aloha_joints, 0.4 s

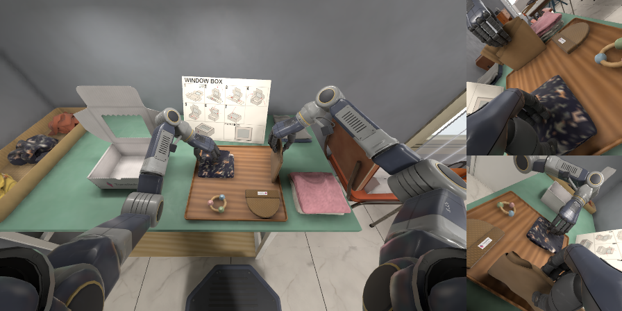R joints 41 79 -75 64 108 -84 -68, 549 -180 127, 0 2 -100, 2 100 2, 14, tips 15 28 124, 21 57 125, 4 56 126, -12 55 121, -27 53 110. L joints 11 50 -17 59 52 -101 -77, 559 114 42, 0 -1 -100, 2 100 -1, 34, tips 16 -24 124, 21 -71 125, 4 -74 125, -13 -75 122, -27 -77 109. Torso joints 507. Base. Head 0 49. Camera 112 -1 586, 66 0 -75, 0 -100 0
[0.186, 0.877, -0.295, 1.027, 0.903, -1.771, -1.338, 0.35, 0.016, -0.024, 0.124, 0.021, -0.071, 0.125, 0.004, -0.074, 0.125, -0.013, -0.075, 0.122, -0.027, -0.077, 0.109, 0.718, 1.371, -1.302, 1.121, 1.887, -1.463, -1.182, 0.14, 0.015, 0.028, 0.124, 0.021, 0.057, 0.125, 0.004, 0.056, 0.126, -0.012, 0.055, 0.121, -0.027, 0.053, 0.110, 0.507, 0.000, 0.000, 0.000, 0.001, 0.849]

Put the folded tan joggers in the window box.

[0.185, 0.880, -0.295, 1.028, 0.902, -1.776, -1.334, 0.40, 0.015, -0.021, 0.124, 0.021, -0.073, 0.125, 0.004, -0.074, 0.125, -0.013, -0.075, 0.122, -0.028, -0.077, 0.109, 0.705, 1.451, -1.246, 1.115, 1.924, -1.530, -1.128, 0.00, 0.018, 0.051, 0.118, 0.020, 0.044, 0.120, 0.005, 0.049, 0.122, -0.012, 0.053, 0.120, -0.027, 0.053, 0.110, 0.507, 0.000, 0.000, 0.000, 0.000, 0.849]
